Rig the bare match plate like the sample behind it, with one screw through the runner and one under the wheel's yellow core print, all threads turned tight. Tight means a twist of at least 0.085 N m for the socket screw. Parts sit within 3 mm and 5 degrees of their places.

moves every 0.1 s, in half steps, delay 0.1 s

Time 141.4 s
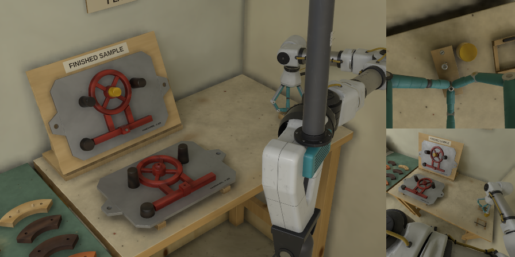C534 R589785694500600500491500400006t500492668i508505669m491505668e652699627

Rt500509492i489493491m512493491
hold
Rt500509495m511494494
Rt500508496
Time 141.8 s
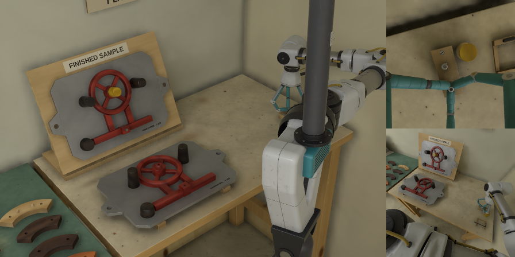C534 R589785694500600500491500400004t500493666i507504666m492505666e652699627

hold
hold
R499478496
R499456496
R498424494500496500500
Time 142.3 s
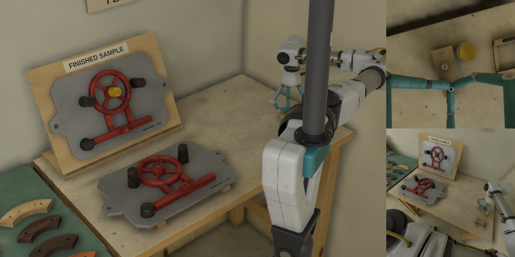C534 R589784694500600500491500400004t500492666i507504666m492505666e652699627

R492398489500490500500e500504500
R475384476500482500500
R454384459500476500500
R431404441500470500500
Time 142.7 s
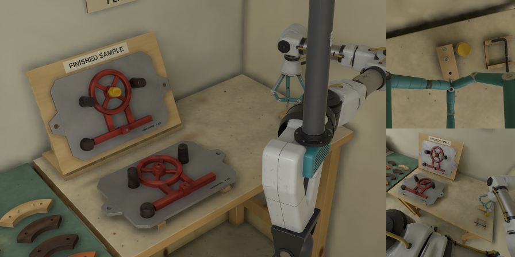C534 R586768692499600500497500400004t500492666i507504666m492505666e652699627

R413428427499466498500
R400456416499464498500
R394476411499462498500e463502534
R390488409500460500500
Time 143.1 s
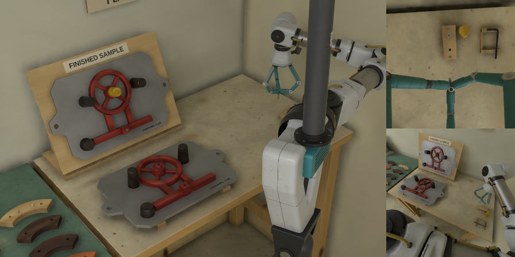C534 R570757680500600500518500402004t500492666i507504666m492505666e648698631

R389492407498458501500
R389496407498456501500
R389496407498454501500
R389496407498454501500
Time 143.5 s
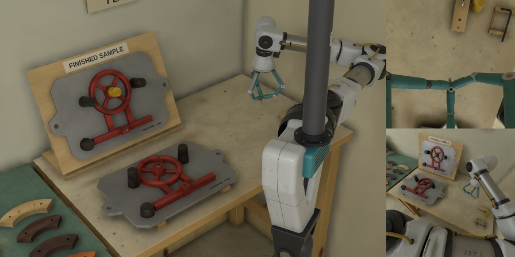C534 R555757667500600500538500407004t500492666i507504666m492505666e639697638

R389496407498452501500
R389496407500452500500
R389496407501452502500
R389496407500452503500
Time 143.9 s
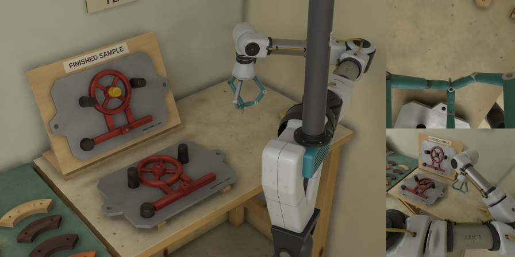C534 R535757651500600500563500423004t500492666i507504666m492505666e625696646

R389496407498452501500e396488540
R391498406498452501500e387486535
R389496407500452500500t500507496i489494493m511493493e385484531
R391496406500454500500
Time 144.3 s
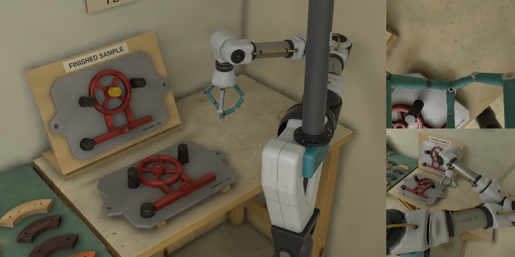C534 R519757639500600500580500439004t500492666i507504666m492505666e606694652

R390496409498454501500
R390496409498456501500
R390496409500456503500
R391496406500458503500
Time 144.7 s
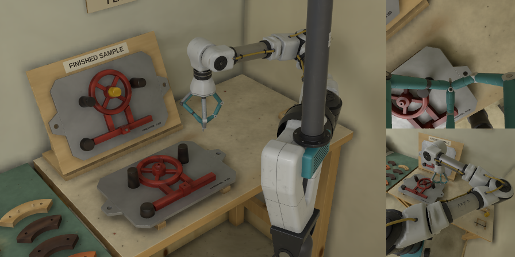C534 R499756623500600500593500464004t500492666i507505666m492504666e584692655

R391498406500460503500e366494485
R389502407501462502500e366494478
R390508409501466502500e371494472
R398522413500468500500
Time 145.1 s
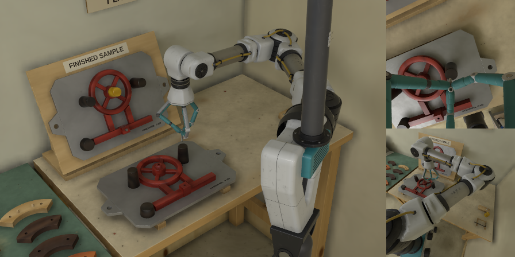C534 R483757611500600500598500483004t500492666i507505666m492504666e561691652

R411536424498472501500
R438544444498480501500
R463542465500488503500
R484528484
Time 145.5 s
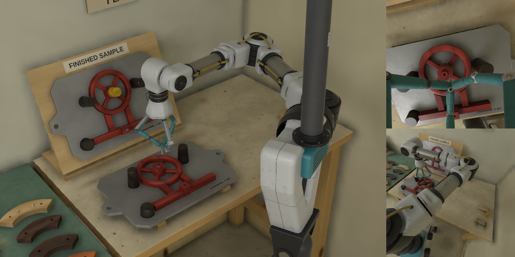C534 R469763599500600499600500497004t500492666i507505666m492504666e547694647

hold
hold
R500500497
hold
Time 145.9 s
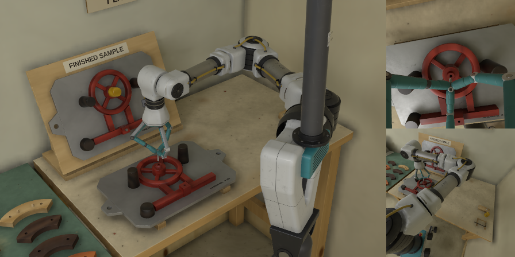C534 R468765599499600499600501498004t500492666i507505666m492504666e547695647

hold
Rt500507497i490493494m512494492
R500500500502500499500
R498504501503500498500
R498506504
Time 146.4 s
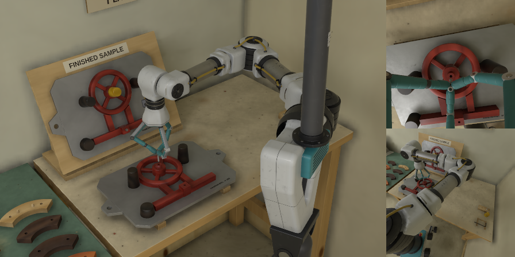C534 R468766599500600500600500498004t500491667i508503666m493504665e547695647

R498506501503500498500m510494495
R500506500
R500506497
R502504496
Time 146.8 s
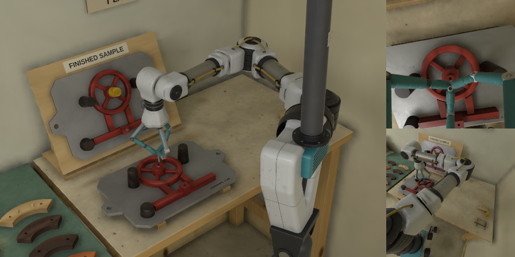C534 R468767600501600501600499498004t500491667i508503666m493504665e546695646

R502504496t500509495
R502502496
R502502496
R502502496
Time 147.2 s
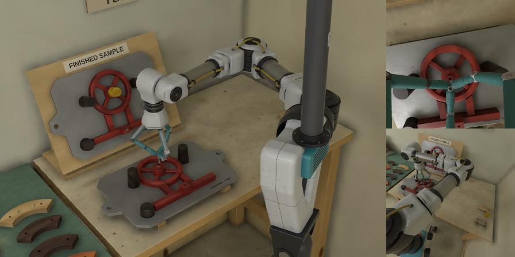C534 R468768600501600501600499498004t500492667i508503666m493504665e546696646

R502502496
R502502496
R501502494
hold
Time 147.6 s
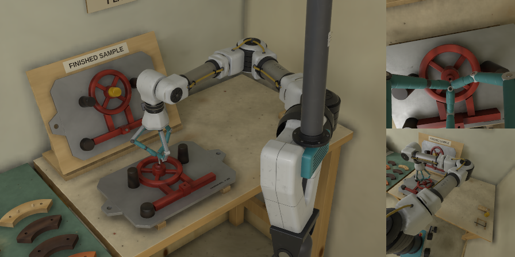C534 R468769599501600501600499498004t500492667i508503666m493504665e546696646

R501502494
hold
R502502496
R502504496
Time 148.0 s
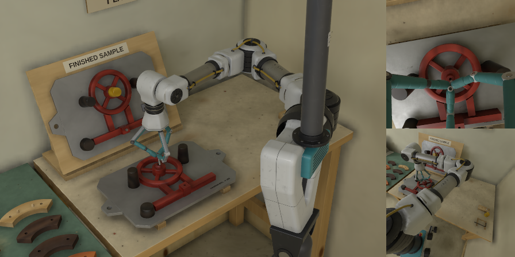C534 R468769599501600501600500498004t500492667i508503666m493504665e546697646

R500508497t500509494m509494495
R500498497
R500494497t500508495i490495494m509495495
hold
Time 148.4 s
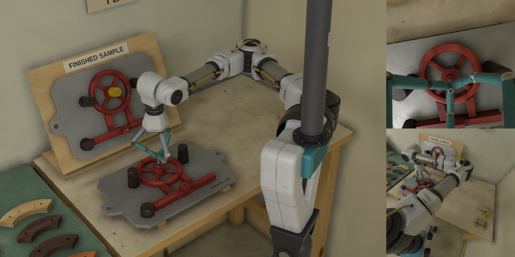C534 R468770599501600501600499498000t500494665i506503665m494503665e546697646

hold
hold
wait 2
R500500497
R500504497
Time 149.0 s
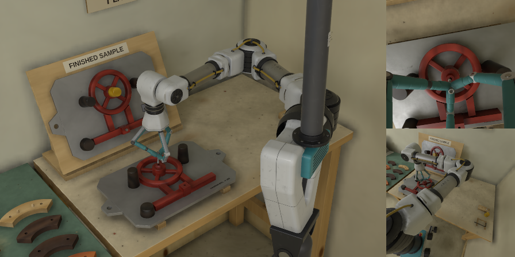C534 R468769599501600501600499498000t500494665i506503665m494503665e546697646

R500506497
R502506496t500506497i489495494m510495494
R502506496
R500506497
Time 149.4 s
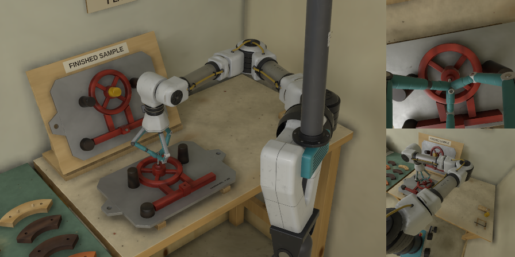C534 R468771599501600501600499498000t500494665i506503665m494503665e546697646

R502506499
R502508499
hold
R500504497
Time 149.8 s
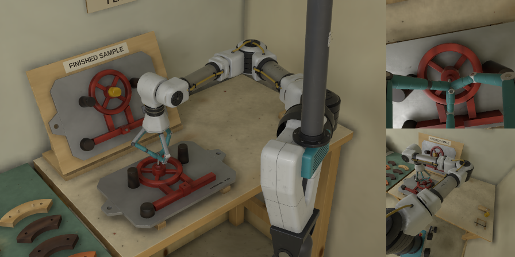C534 R468771599500600501600500498000t500494665i506503665m494503664e546698647

R500502497
R499500498
R498500497
R499498498
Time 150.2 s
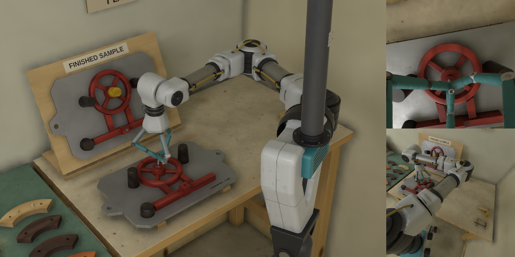C534 R468771599500600501600500498000t500494665i506503665m494503664e546698646

R502496499
R504498499
R503498498
R502496496
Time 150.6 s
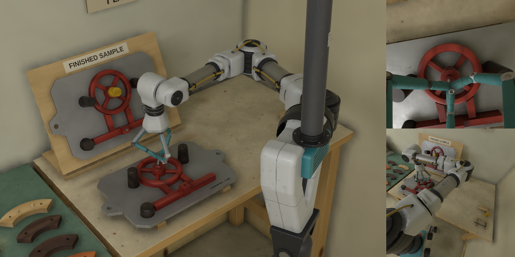C534 R469771599501600501600499498000t500494665i506503665m494503665e546698647

R501498494
R501502494
R499504496t500505498i489494493m511495493
R500506497
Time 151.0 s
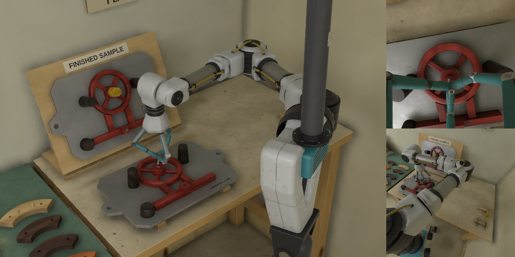C534 R469771599500600501600500498000t500494665i506503665m494503665e546698646

R500506497
hold
R501504494
R498502494
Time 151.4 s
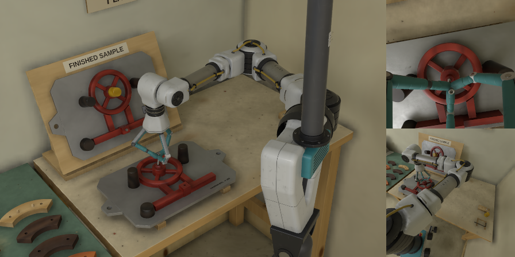C534 R469771599500600501600500498000t500494665i506503665m494503664e546698647

hold
R498500497
R498498497
hold
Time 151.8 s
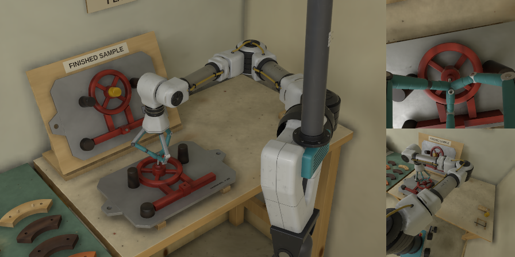C534 R468771599501600501600500498000t500494665i506503665m494503665e545698646

R497496500
hold
R500500500
R502502499
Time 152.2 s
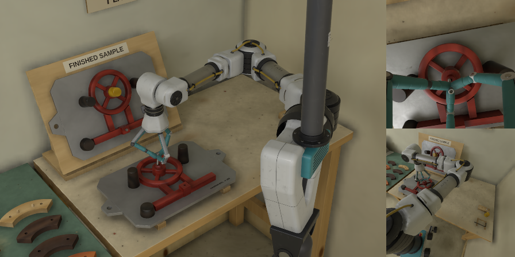C534 R468771599501600501600499498000t500494665i506503665m494503665e545698646

R502504499
R500506497
hold
R502504499
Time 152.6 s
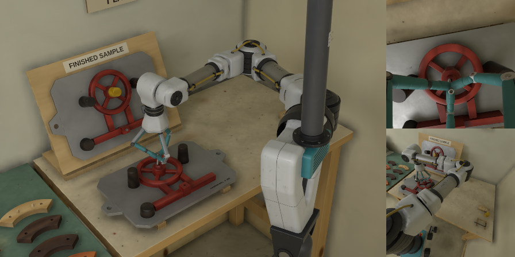C534 R468771599500600501600500498000t500494665i506503665m494503664e545698646

R503502500
R504500502
hold
R504498502
